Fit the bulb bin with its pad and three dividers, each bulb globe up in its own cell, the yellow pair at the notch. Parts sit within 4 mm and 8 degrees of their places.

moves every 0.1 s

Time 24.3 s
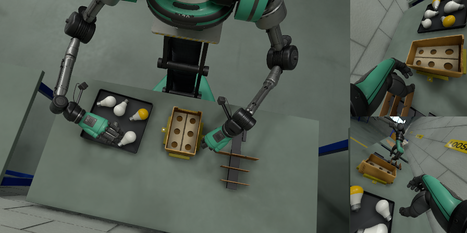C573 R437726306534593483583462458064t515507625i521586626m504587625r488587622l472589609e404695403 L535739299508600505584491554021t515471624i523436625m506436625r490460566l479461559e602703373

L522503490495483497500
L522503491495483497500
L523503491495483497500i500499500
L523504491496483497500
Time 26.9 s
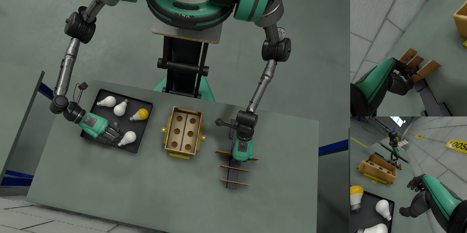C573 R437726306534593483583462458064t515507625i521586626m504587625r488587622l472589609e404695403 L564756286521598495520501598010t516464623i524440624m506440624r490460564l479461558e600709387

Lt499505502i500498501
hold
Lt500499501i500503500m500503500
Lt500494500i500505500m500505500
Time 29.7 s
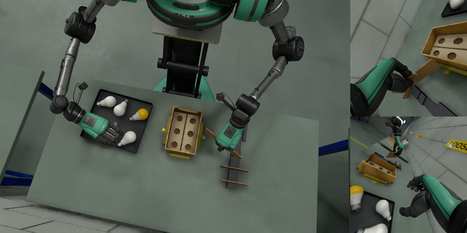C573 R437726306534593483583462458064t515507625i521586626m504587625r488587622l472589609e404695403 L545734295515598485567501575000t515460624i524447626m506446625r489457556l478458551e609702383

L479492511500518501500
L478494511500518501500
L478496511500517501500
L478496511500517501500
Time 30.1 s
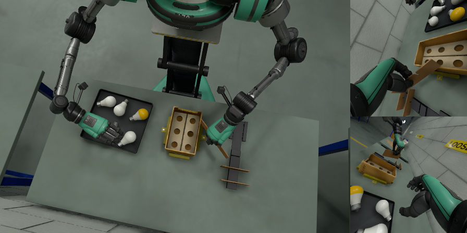C573 R437726306534593483583462458064t515507625i521586626m504587625r488587622l472589609e404695403 L534731300509598481585502552000t515460624i524447626m506446625r489457556l478458551e610700380

L478498511500518500500
L477499510500518500500
L477501511500517501500
L477502511500517501500
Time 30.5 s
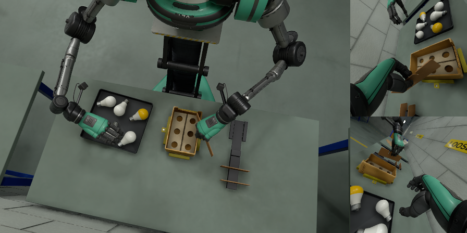C573 R437726305534593483583462458064t515507625i521586626m504587625r488587622l472589609e404695403 L525731305504598479596502528000t515460624i524447626m506446625r489457556l478458551e608700376

L477503511500518501500
L477504511500518501500
L477505511500517501500
L477505511500517501500
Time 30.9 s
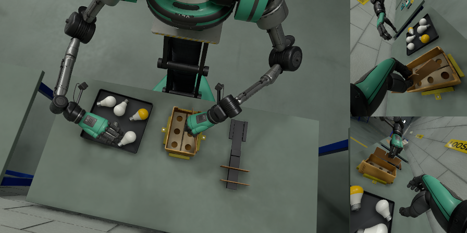C573 R437726306534593483583462458064t515507625i521586626m504587625r488587622l472589609e404695403 L515733310498598478600503502000t515460624i524447626m506446625r489457556l478458551e604701372

L478505511500517501500
L480504510500515500500
L485503507500512500500
L490502505500508501500
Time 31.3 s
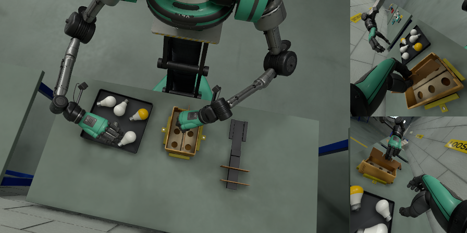C573 R437726306534593483583462458064t515507625i521586626m504587625r488587622l472589609e404695403 L507734314493597479598503482000t515460624i524447626m506446625r489457556l478458551e599702368

L495501503500504501500
hold
L500499500
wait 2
L500501500
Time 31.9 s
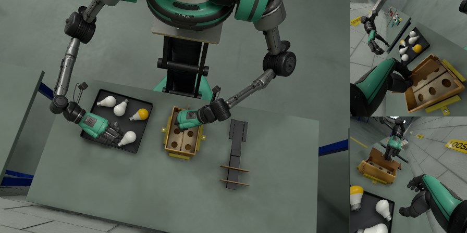C573 R437726306534593483583462458064t515507625i521586626m504587625r488587622l472589609e404695403 L506735314492597479598504480000t515460624i524447626m506446625r489457556l478458551e598702367

L500503500501500501500
L500505500
L500506499501500501500
L500506500
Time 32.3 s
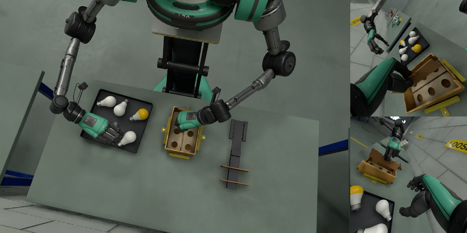C573 R437726306534593483583462458064t515507625i521586626m504587625r488587622l472589609e404695403 L506736314491598480598505480000t515460624i524447626m506446625r489457556l478458551e598703368

L500506500
L500505500
L500505500
L500505500
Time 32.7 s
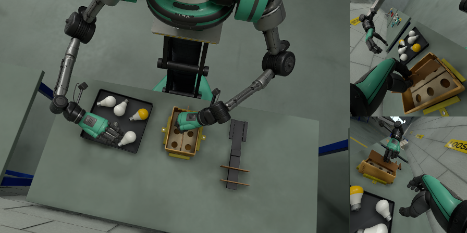C573 R437726306534593483583462458064t515507625i521586626m504587625r488587622l472589609e404695403 L506738314491598480598505480000t515460624i524447626m506446625r489457556l478458551e598703368

L500506500
L499506499
L499505499
L500505499
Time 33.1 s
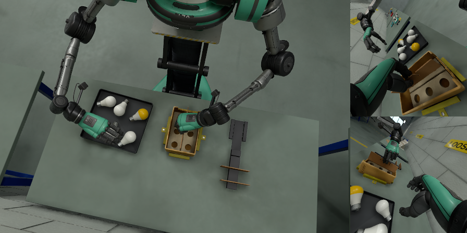C573 R437726306534593483583462458064t515507625i521586626m504587625r488587622l472589609e404695403 L506741314491598480598505480000t515460624i524447626m506446625r489457556l478458551e597704369

L500505499
L500506499
L500505500
L500505500
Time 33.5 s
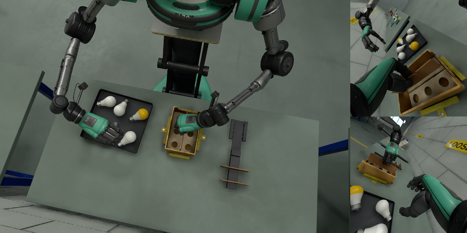C573 R437726306534593483583462458064t515507625i521586626m504587625r488587622l472589609e404695403 L506744313491598480598505480000t515460624i524447626m506446625r489457556l478458551e597704369

L500505500
L500506500
L500506500
L500506500
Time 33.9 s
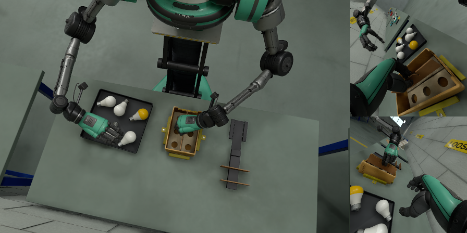C573 R437726306534593483583462458064t515507625i521586626m504587625r488587622l472589609e404695403 L506746313491598480598505480000t515460624i524447626m506446625r489457556l478458551e596705369

L500505501
L501505501
L501505500
L500506500
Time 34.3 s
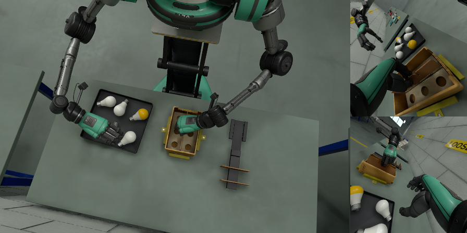C573 R437726306534593483583462458064t515507625i521586626m504587625r488587622l472589609e404695403 L506748314491598480598505480000t515460624i524447626m506446625r489457556l478458551e596705370

L500506500
L500505500
L500505500
L500505500
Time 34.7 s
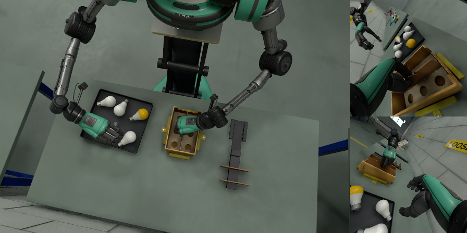C573 R437726306534593483583462458064t515507625i521586626m504587625r488587622l472589609e404695403 L506751313491598480598505480000t515460624i524447626m506446625r489457556l478458551e596705370

L500506500
L500506500
L500505500
L500504501
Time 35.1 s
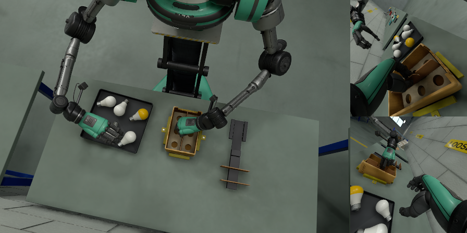C573 R437726306534593483583462458064t515507625i521586626m504587625r488587622l472589609e404695403 L506754313491598480598505480000t515460624i524447626m506446625r489457556l478458551e596706371

hold
L500500500t501495499i499503499m500503499
Lt501500500i500500501m500501500
Lt500501500i500499500m500499500
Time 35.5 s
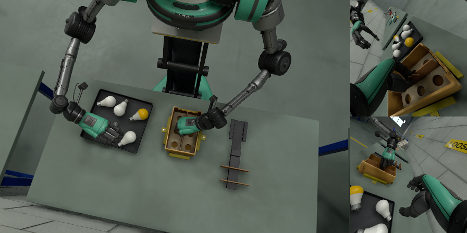C573 R437726306534593483583462458064t515507625i521586626m504587625r488587622l472589609e404695403 L506754313491598480598505480000t515461624i524446626m506446626r489457556l478458551e595706371

Lt500501500i500498500m500498500
Lt500502500i500496500m500497500
Lt500502500i500497500m500497500
Lt500504500i500495500m500495500r500502504l501502502
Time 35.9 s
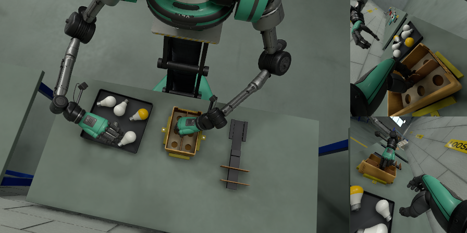C573 R437726306534593483583462458064t515507625i521586626m504587625r488587622l472589609e404695403 L506754313491598480598505480006t515463625i524443626m506443626r489457556l478458551e595706371

Lt500504500r500501503l500501503
Lr500502507l501502506
Lr500500504l500500504
Lr500500504l500500502
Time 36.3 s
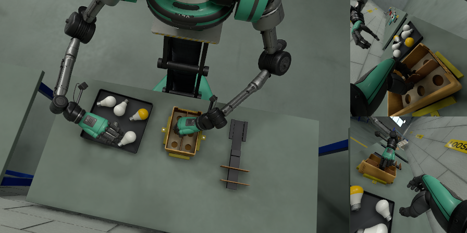C573 R437726306534593483583462458064t515507625i521586626m504587625r488587622l472589609e404695403 L506754313491598480598505480013t515467625i524439626m506439626r490459562l478460556e595706371

Li500500499r500500502l500500502
Lr500500502
hold
Lr500500501l501500501
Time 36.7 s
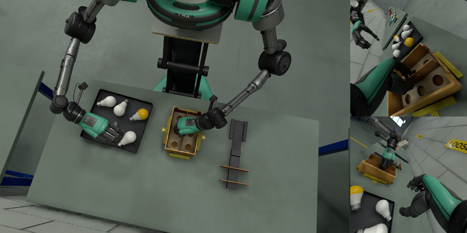C573 R437726306534593483583462458064t515507625i521586626m504587625r488587622l472589609e404695403 L506754313491598480598505480013t515467624i524439625m506439626r490459564l478460558e595706371

Lr500501501
hold
L500495500r500501501l500501501
L500485500
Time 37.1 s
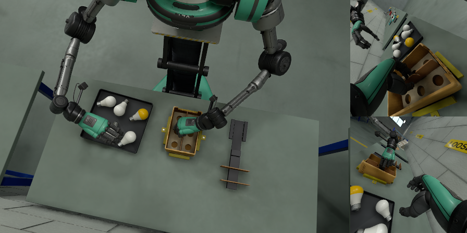C573 R437726306534593483583462458064t515507625i521586626m504587625r488587622l472589609e404695403 L506753313491598480598505480013t515467624i524439625m506439626r490460566l478461559e596706371

L502476499500498500500t500505500i500495500m500496500
L504472497500496500500
L510477493501492500500l501500500
L517487488502487501500
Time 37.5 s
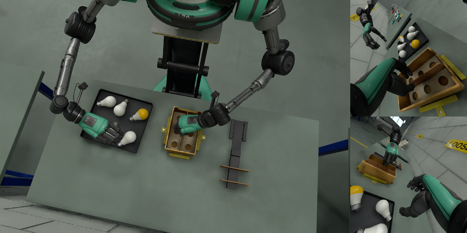C573 R437726306534593483583462458064t515507625i521586626m504587625r488587622l472589609e404695403 L508743312492598480599505486022t515471624i524435625m506435626r490460566l478461560e598704370

L521496485503484501500e508499509
L522499483503483501500
L522499484502482501500
L522499484502482501500
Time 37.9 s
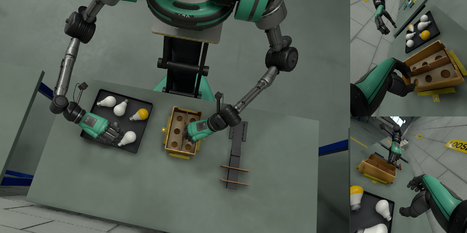C573 R437726305534593483583462458064t515507625i521586626m504587625r488587622l472589609e404695403 L517742305495598483599507511022t515472624i524434625m506435626r490460566l479461560e602703373

L522499484502482501500
L523499483503482500500
L522500483503482500500
L522500483502482501500
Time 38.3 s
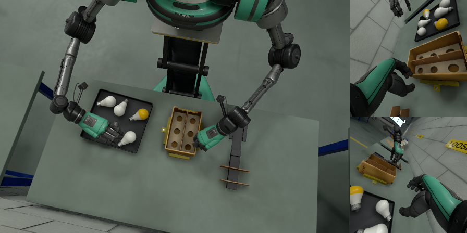C573 R437726306534593483583462458064t515507625i521586626m504587625r488587622l472589609e404695403 L525742299498599485594507534022t515472624i524434625m506435626r490460566l479461560e604703375

L522501484502482501500
L523501484502483500500
L522501484502483500500
L522501484502482501500
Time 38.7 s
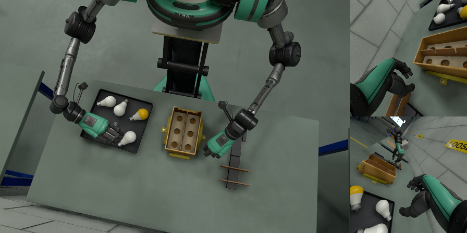C573 R437726306534593483583462458064t515507625i521586626m504587625r488587622l472589609e404695403 L536742291500599489580507560022t515472624i524434625m506435626r490460566l479461560e605703377

L522502484503482501500
L523502483503482501500
L523501483502482500500
L522502484502482500500
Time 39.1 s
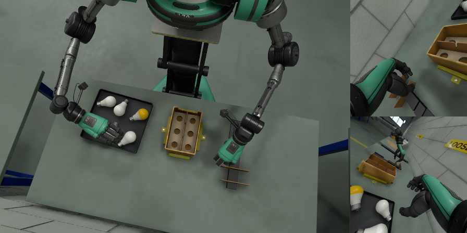C573 R437726306534593483583462458064t515507625i521586626m504587625r488587622l472589609e404695403 L545743284501600493561505579022t515472624i524434625m506435626r490460566l479461560e604704377

L522501484502482501500
L522501484502482501500
L522501483502483500500
L522502484502483500500
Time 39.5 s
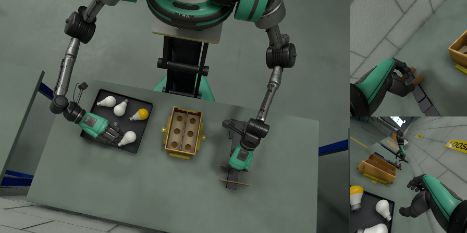C573 R437726306534593483583462458064t515507625i521586626m504587625r488587622l472589609e404695403 L554744277501600497538502592022t515472624i524434625m506435626r490460566l479461560e601705376

L519502486502485500500
L515501489502488500500
L509500493501493500500
L504500498500497500500
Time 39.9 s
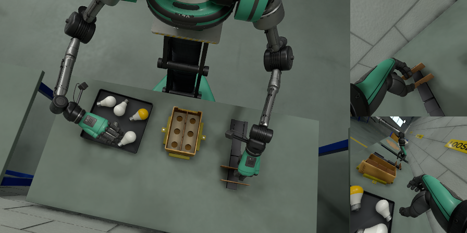C573 R437726305534593483583462458064t515507625i521586626m504587625r488587622l472589609e404695403 L561745272501600500522500598022t515472624i524434625m506435626r490460566l479461560e599705373

hold
hold
hold
hold
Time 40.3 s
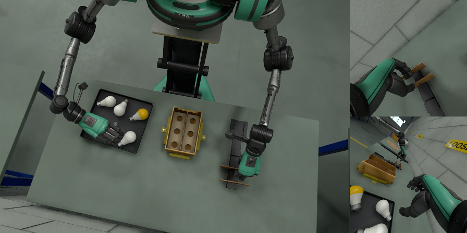C573 R437726306534593483583462458064t515507625i521586626m504587625r488587622l472589609e404695403 L561745272501600500521500598022t515472624i524434625m506435626r490460566l479461560e599705374

L500508500
L500515500t500497500i500502500m500503500
L499517500t500496499i500501500m500502499
L500515500t501492498i500502499m500504498r500500498l500500499
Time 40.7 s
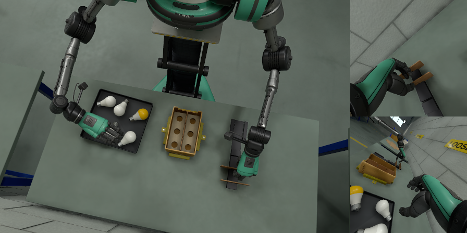C573 R437726306534593483583462458064t515507625i521586626m504587625r488587622l472589609e404695403 L561750271501600500521500598018t515469624i524436625m506437625r490460566l479461560e598706374

L500514500t501500500i500500501m500501500r501500500l500499500
L500514501t500498500i500501500m500502500
L500512500t500495499i500503500m500503500r500499498l500500498
L500511500t499501501i500502500m500499501r499500501l500501500
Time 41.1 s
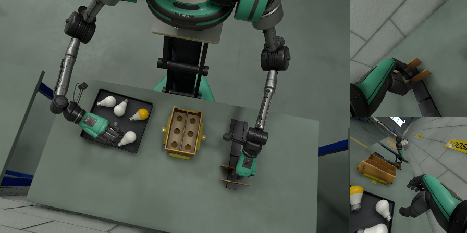C573 R437726306534593483583462458064t515507625i521586626m504587625r488587622l472589609e404695403 L561756271501600500521500598011t515464623i524438625m506440625r490459564l479461558e597707375

L500506500m500498501
hold
Lt500502500
Lt500496500i500503500m500503500
L500500500t500494500i500505500m500506500
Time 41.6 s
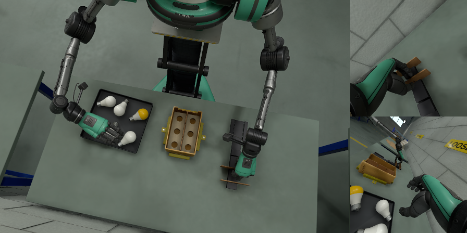C573 R437726306534593483583462458064t515507625i521586626m504587625r488587622l472589609e404695403 L561757271501600500521500598016t515468625i524438625m506438626r490460566l478461559e597707375

Li500505500
Lt500494500i500506500m500506500
Lt500495500i500506500m500506500
Lt500495500i500506500m500505500
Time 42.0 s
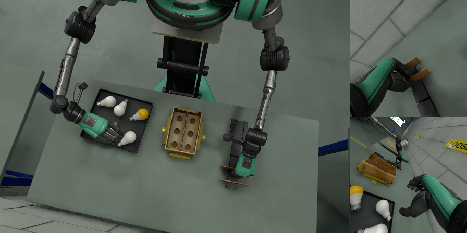C573 R437726306534593483583462458064t515507625i521586626m504587625r488587622l472589609e404695403 L561757271501600500521500598001t515461625i524445626m506446626r490460566l478461559e597707375

Lt501495498i500502499m500502498r500500499
Lt501490496i499502498m500503497r500500498l501499498
Lt502486494i498504497m500505496r500500497
Lt501488495r500500497l501499497
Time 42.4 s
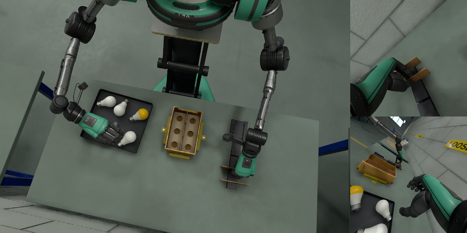C573 R437726306534593483583462458064t515507625i521586626m504587625r488587622l472589609e404695403 L561757271501600500521500598000t515459624i524445625m507446625r490460564l479461558e597707375

Lt501489496i499506498r500500497
Lr500500497l501500498
Lr500500497l500500498
hold
